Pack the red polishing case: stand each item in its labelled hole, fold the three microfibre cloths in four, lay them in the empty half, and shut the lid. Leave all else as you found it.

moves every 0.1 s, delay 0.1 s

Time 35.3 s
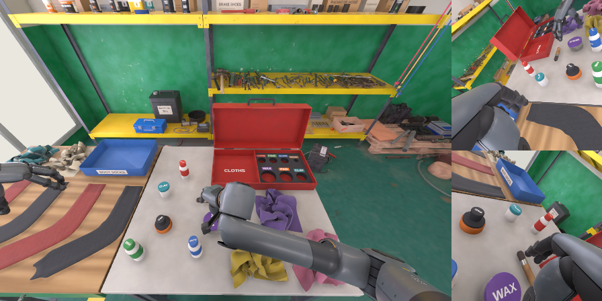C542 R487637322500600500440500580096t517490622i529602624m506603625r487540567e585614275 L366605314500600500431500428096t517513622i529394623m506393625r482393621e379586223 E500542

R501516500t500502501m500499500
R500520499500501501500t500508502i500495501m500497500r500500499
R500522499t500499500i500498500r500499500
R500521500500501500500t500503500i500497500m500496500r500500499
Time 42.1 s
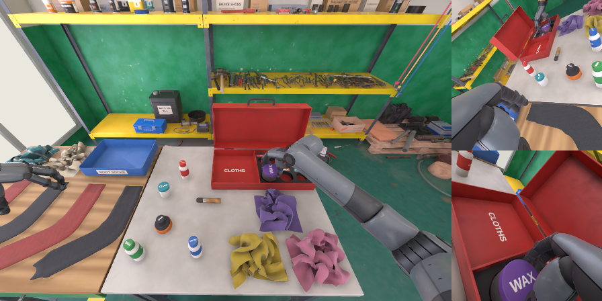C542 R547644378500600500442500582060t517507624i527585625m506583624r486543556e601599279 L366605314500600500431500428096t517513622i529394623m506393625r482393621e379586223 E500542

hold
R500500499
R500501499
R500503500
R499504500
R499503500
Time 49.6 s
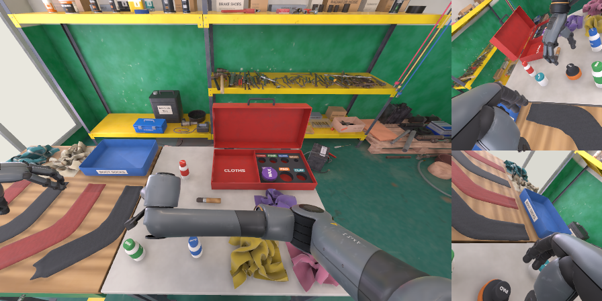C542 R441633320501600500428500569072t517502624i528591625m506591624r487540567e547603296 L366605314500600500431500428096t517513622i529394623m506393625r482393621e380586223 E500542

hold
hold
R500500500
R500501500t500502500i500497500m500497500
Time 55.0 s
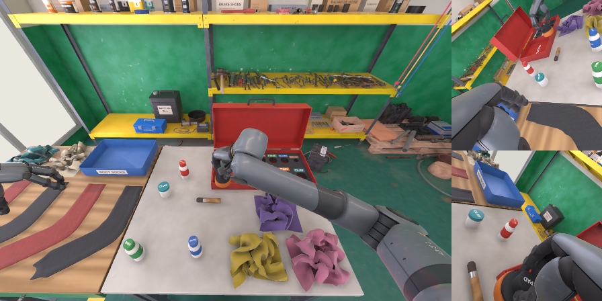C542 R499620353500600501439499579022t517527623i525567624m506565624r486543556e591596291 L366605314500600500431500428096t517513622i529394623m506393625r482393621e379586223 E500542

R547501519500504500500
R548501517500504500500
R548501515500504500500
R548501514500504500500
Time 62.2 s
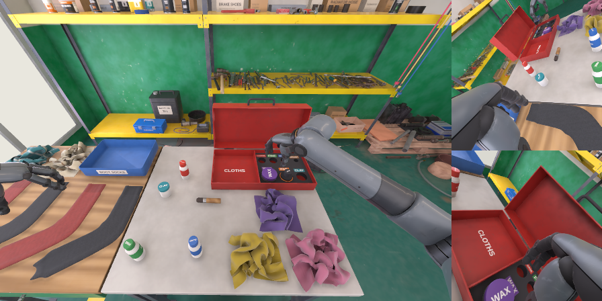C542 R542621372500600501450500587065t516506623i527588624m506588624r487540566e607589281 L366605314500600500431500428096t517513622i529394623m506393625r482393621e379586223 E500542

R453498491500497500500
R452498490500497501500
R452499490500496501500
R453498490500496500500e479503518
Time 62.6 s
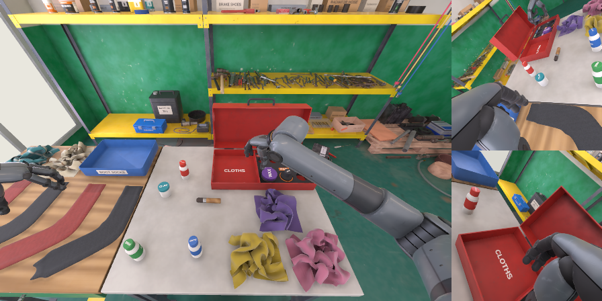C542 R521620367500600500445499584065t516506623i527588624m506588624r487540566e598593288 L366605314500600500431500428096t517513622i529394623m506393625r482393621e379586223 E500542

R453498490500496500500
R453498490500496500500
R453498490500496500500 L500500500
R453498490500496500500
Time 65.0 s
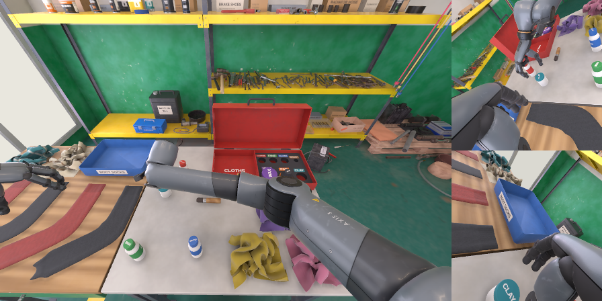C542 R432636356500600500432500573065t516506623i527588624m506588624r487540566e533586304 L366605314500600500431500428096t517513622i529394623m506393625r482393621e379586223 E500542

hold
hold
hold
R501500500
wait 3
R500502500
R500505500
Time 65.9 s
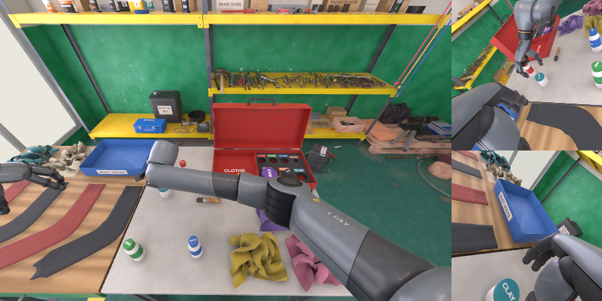C542 R432636356500600500432500573065t516506623i527588624m506588624r487540566e533586304 L366605314500600500431500428096t517513622i529394623m506393625r482393621e379586223 E500542

R500509500
R500513499e500499501
R500516499e501496502
R501517499e500499500
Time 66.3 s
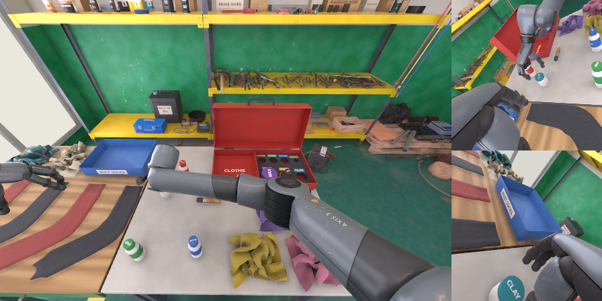C542 R432642356500600500432500573065t516506623i527588624m506588624r487540566e533585304 L366605314500600500431500428096t517513622i529394623m506393625r482393621e379586223 E500542

R501516499e499499500
R500515499e499497501
R500510500e499498500
R500506499
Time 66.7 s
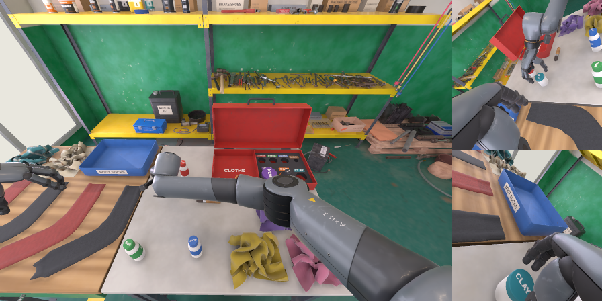C542 R432648355500600500432500573065t516506623i527588624m506588624r487540566e532585304 L366605314500600500431500428096t517513622i529394623m506393625r482393621e379586223 E500542

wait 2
R500500500
hold
Rt500505500i500496500m500497500
Rt500510500i499491500m500492500
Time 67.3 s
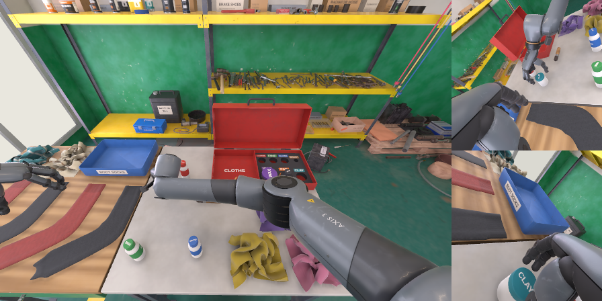C542 R432649355500600500432500573061t517508623i527586624m506586624r487540566e532585303 L366605314500600500431500428096t517513622i529394623m506393625r482393621e380586223 E500542

Rt500514500i499487500m500488500
Rt500512500i499488500m500488500
Rt500501500i500497500m500496500
Rt501502500i500499500
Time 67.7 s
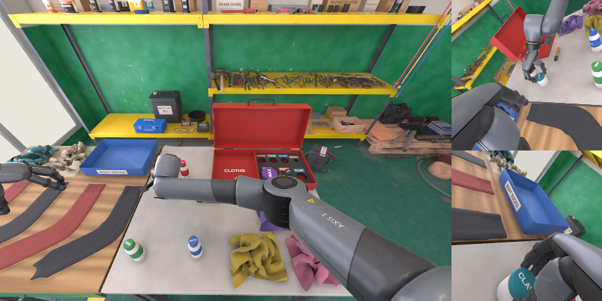C542 R432649355500600500432500573042t516517623i526576625m506576624r487540566e532585303 L366605314500600500431500428096t517513622i529394623m506393625r482393621e379586223 E500542

R501500500t501510498i500496499m500498499r500500497
Rt502517497i499493499m500494498
Rt501515497r500500497
Rt501517497i499489498m500491498r500500497
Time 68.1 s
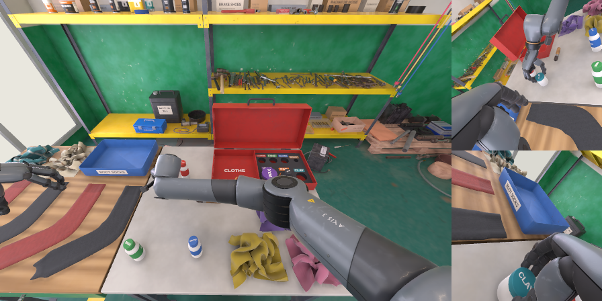C542 R432649355500600500432500573039t517520623i526576624m506576624r487540563e532585303 L366605314500600500431500428096t517513622i529394623m506393625r482393621e379586223 E500542

Rr500500497
Rr500500497
Ri499490499r500500497
hold
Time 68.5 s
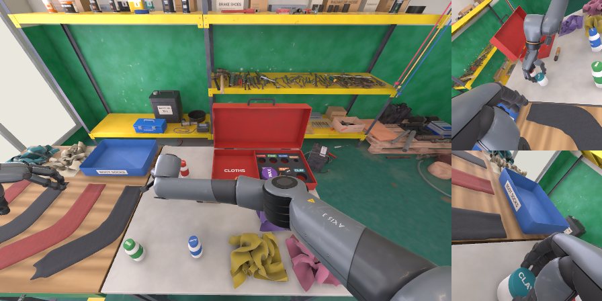C542 R432649355500600500432500573038t516520623i526575624m506575624r487540560e532585303 L366605314500600500431500428096t517513622i529394623m506393625r482393621e380586223 E500542

hold
R500494500r500501498
R500487500
R500476500
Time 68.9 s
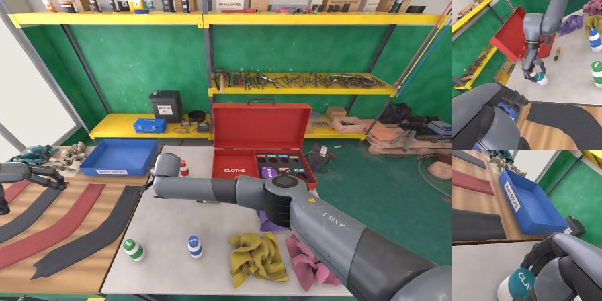C542 R432646355500600500432500573038t516520623i526575625m506575624r487541557e533584304 L366605314500600500431500428096t517513622i529394623m506393625r482393621e380586222 E500542

R500465500500499500500r500502499
R501455499
R503452498e510479511
R513457495500501500500e519483511
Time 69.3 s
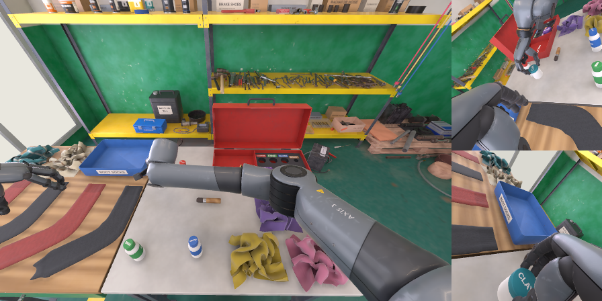C542 R433628355500600500431500572038t516520623i526575625m506575624r486543556e536577308 L366605314500600500431500428096t517513622i529394623m506393625r482393621e379586223 E500542

R525466491500502500500e531491509
R538479488500502500500e541500506
R546491485499502500500e547505502
R548497484499503499500e548505498
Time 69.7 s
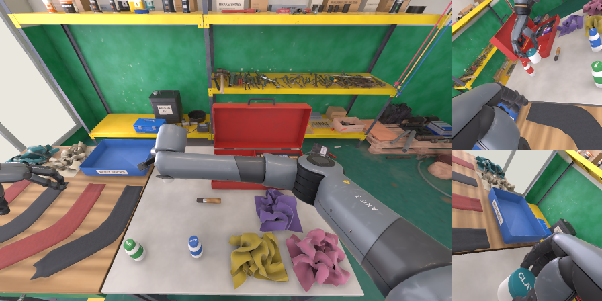C542 R448618350499600501433499574038t516520623i526575625m506575624r486543556e554577311 L366605314500600500431500428096t517513622i529394623m506393625r482393621e379586223 E500542

R548497484499503499500e547504495
R549498487499502499500e548504491
R550499492499503499500e546502488
R550500501499503499500e543498487
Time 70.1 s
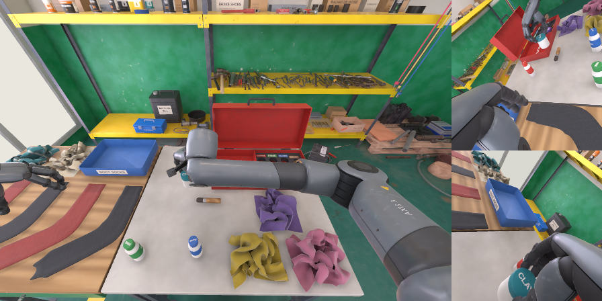C542 R469617345500600500437499577038t516520623i526575625m506575624r486543556e575578308 L366605314500600500431500428096t517513622i529394623m506393625r482393621e380586223 E500542

R550501508500503500500e541497485
R550502512500503500500e539496483
R549502513499502499500e536493482
R549501513499502499500e533492481
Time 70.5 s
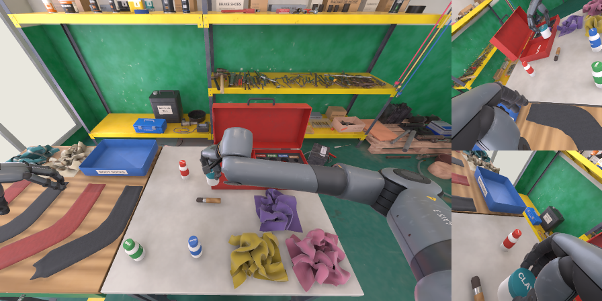C542 R494618351500600500440500580038t516520623i526575625m506575624r486543556e592576301 L366605314500600500431500428096t517513622i529394623m506393625r482393621e379586223 E500542

R549501513500503500500e532491479
R549501513500503500500
R549500513500503500500
R549501512500503499500
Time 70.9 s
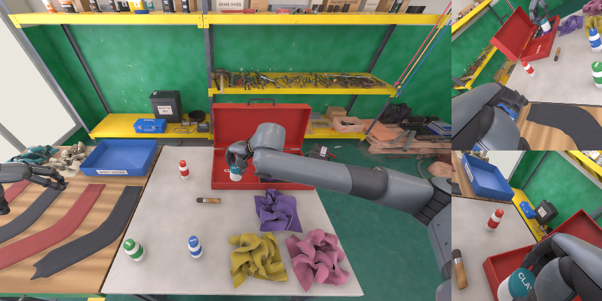C542 R515618358500600500444499583038t516520623i526575625m506575624r486543556e606572292 L366605314500600500431500428096t517513622i529394623m506393625r482393621e379586223 E500542

R549500513500503499500
R548500513500503500500
R548501513499503500500
R549500513e515483482
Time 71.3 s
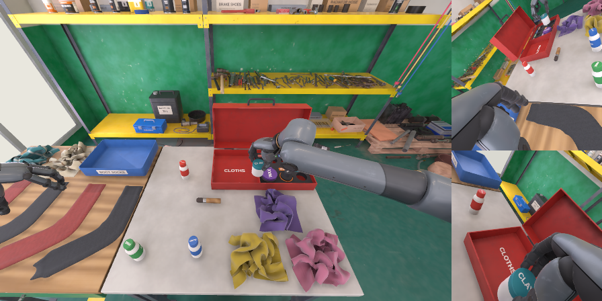C542 R534619363500600500447500585038t516520623i526575625m506575624r486543556e615567283 L366605314500600500431500428096t517513622i529394623m506393625r482393621e379586223 E500542

R549500513500502500500e513483483
R548500513501503500500
R549500512500503499500
R549500512500503499500
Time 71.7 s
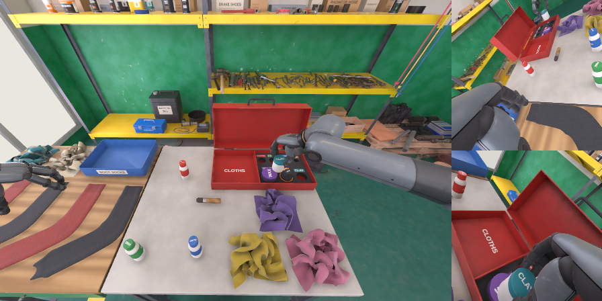C542 R558619371500600500450500587038t516520623i526575625m506575624r486543556e620561276 L366605314500600500431500428096t517513622i529394623m506393625r482393621e379586223 E500542

R548500513500503500500
R548501513500503500500
R547504512500503500500
R539517510500503500500
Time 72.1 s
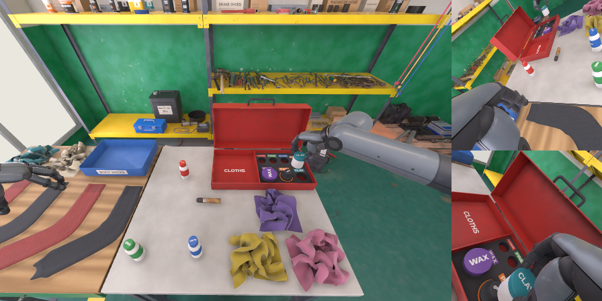C542 R579621377500600500455500589038t516520623i526575625m506575624r486543556e622559273 L366605314500600500431500428096t517513622i529394623m506393625r482393621e379586223 E500542

R528529508
R515536504
R505536501e497513503
R500526500e497507505
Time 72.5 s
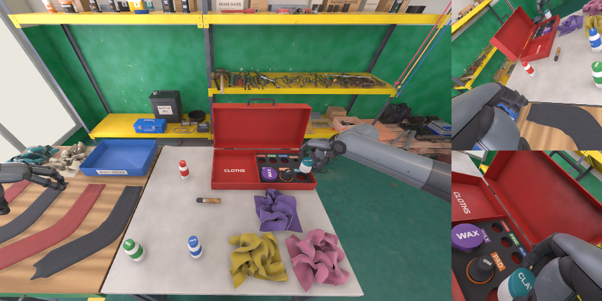C542 R584636378500600500455500589038t516520623i526575625m506575624r486543556e620564274 L366605314500600500431500428096t517513622i529394623m506393625r482393621e379586222 E500542

R500515500e498505503
R500506499
R500502499
hold
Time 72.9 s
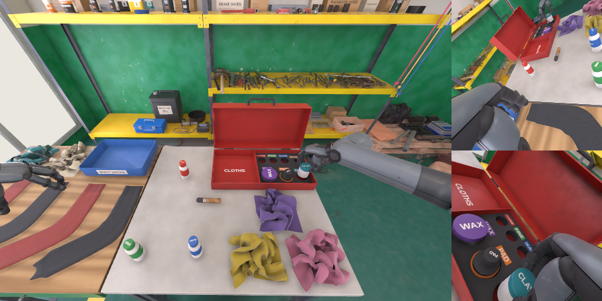C542 R584639378500600500455500589038t516520623i526575625m506575624r486543556e620566275 L366605314500600500431500428096t517513622i529394623m506393625r482393621e379586223 E500542

hold
R500500500
R500502499
R500505498
R499507498
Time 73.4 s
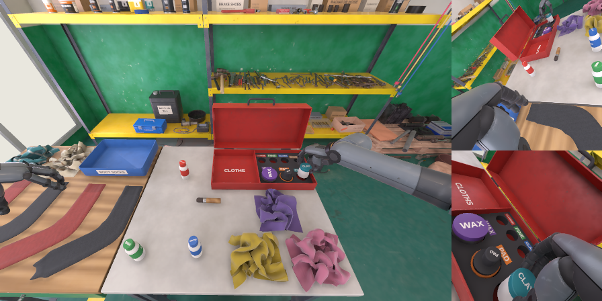C542 R584640378500600500455500589038t516520623i526575625m506575624r486543556e620566274 L366605314500600500431500428096t517513622i529394623m506393625r482393621e379586223 E500542

R500508499
R500507500
R500505500
R500503500t503518497i499490498m500493499
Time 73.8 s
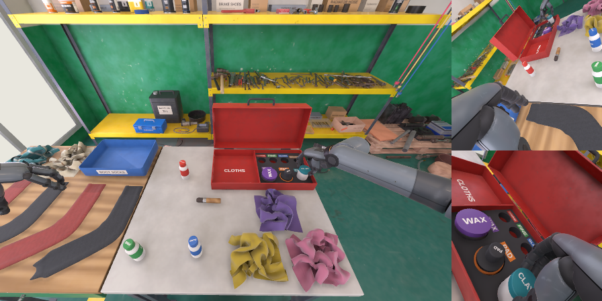C542 R584644378500600500455500589038t516520623i526575625m506575624r486543556e619568275 L366605314500600500431500428096t517513622i529394623m506393625r482393621e379586222 E500542

hold
hold
hold
R500500500
R500502500
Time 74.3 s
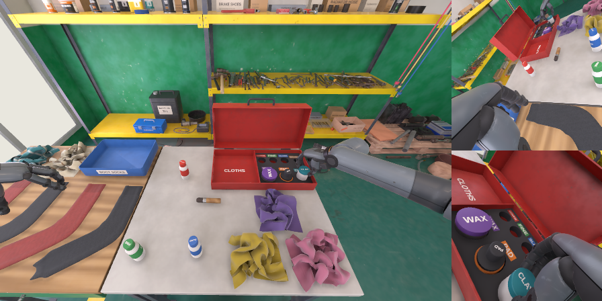C542 R584644378500600500455500589038t517520624i526575625m506575625r486543556e619568275 L366605314500600500431500428096t517513622i529394623m506393625r482393621e379586223 E500542

R500505500
R500507500
R500508500
R499507499
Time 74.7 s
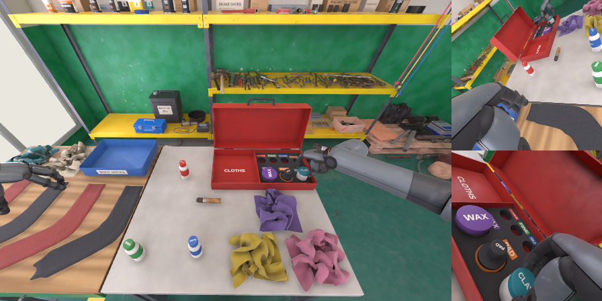C542 R584647378500600500455500589038t517520624i526575625m506575625r486543556e619570275 L366605314500600500431500428096t517513622i529394623m506393625r482393621e379586223 E500542

R499505499
R500503500t501517496
hold
hold
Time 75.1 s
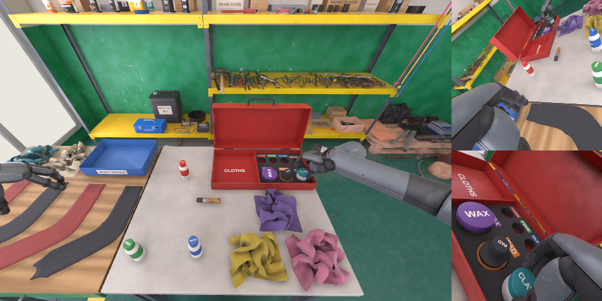C542 R584648378500600500455500589038t517520623i526575625m506575625r486543556e619570276 L366605314500600500431500428096t517513622i529394623m506393625r482393621e379586223 E500542

hold
R500502499t501509499i500495499m500496499
Rt500501500i500501500m500500501
Rt500499500m500501500
Rt500499500i500501500m500502500
Rt500498500i500502500m500502499
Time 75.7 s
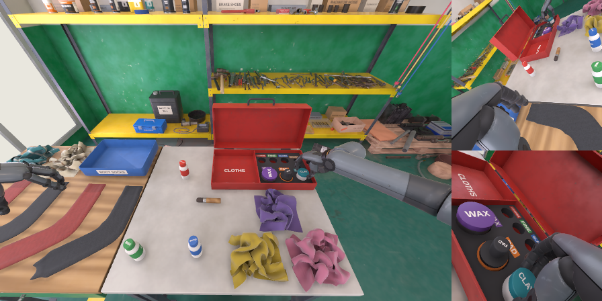C542 R584648378500600500455500589042t516518623i526576625m506577625r486543556e619570275 L366605314500600500431500428096t517513622i529394623m506393625r482393621e379586223 E500542

Rt500497500i500503500m500503500
Rt501494500i500505500m500505500r500499504
Rt501496500i500503500m500503500r500497506
Rr500497507
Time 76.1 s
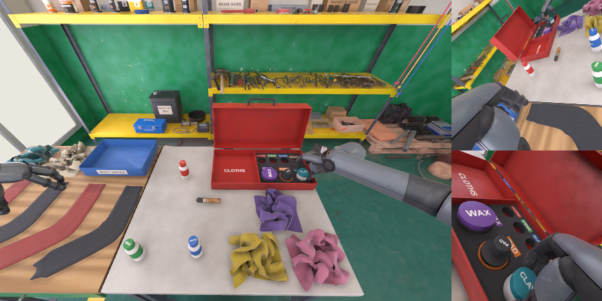C542 R584649378500600500455500589051t517513623i527581625m506581625r487541561e619570275 L366605314500600500431500428096t517513622i529394623m506393625r482393621e379586223 E500542

Rr500499506
Rr500500504
hold
Rr500500501
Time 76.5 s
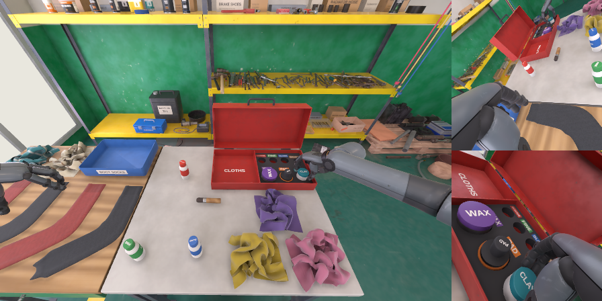C542 R584649378500600500455500589052t517513623i527581625m506581625r487540566e619570275 L366605314500600500431500428096t517513622i529394623m506393625r482393621e379586223 E500542

Rr500500501
hold
R500497500
R500492500
R500482500
R499471500
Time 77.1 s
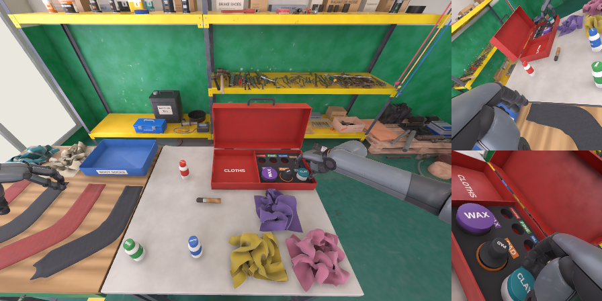C542 R584643378500600500455500589052t517513623i527581625m506581625r487540567e619568275 L366605314500600500431500428096t517513622i529394623m506393625r482393621e379586222 E500542

R499461500500501500500
R499454500
R491454500
R478463500
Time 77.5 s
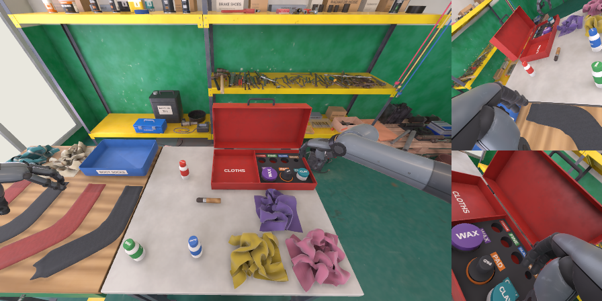C542 R582626378500600500456500590052t517513623i527581625m506581625r487540567e621561273 L366605314500600500431500428096t517513622i529394623m506393625r482393621e379586223 E500542

R465475501
R455488501499499500500e494501512
R451496501e491504517
R449498501500499500500
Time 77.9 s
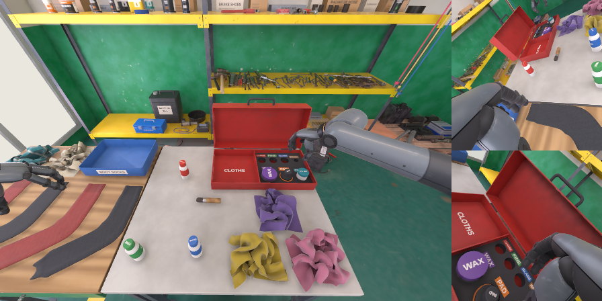C542 R564619378500600500455500589052t517513623i527581625m506581625r487540567e619560278 L366605314500600500431500428096t517513622i529394623m506393625r482393621e379586223 E500542

R450499501
R449498501500499500500
R450498501
R450498501
